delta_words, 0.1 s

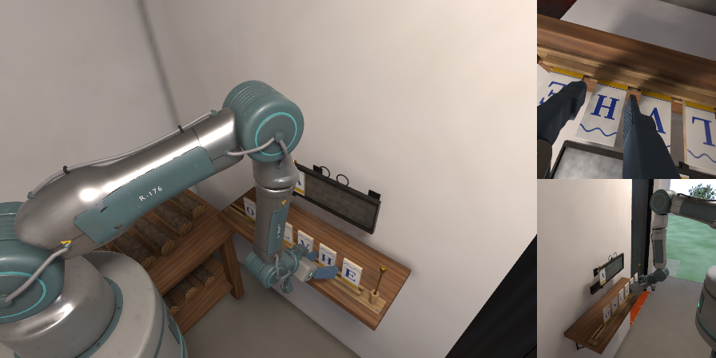R 85 777 556, 55 65 53, -69 0 72, 60. Camera 840, -5 64 77, 100 7 0

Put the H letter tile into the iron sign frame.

R right 5 down 4 away 4 tipaway 0
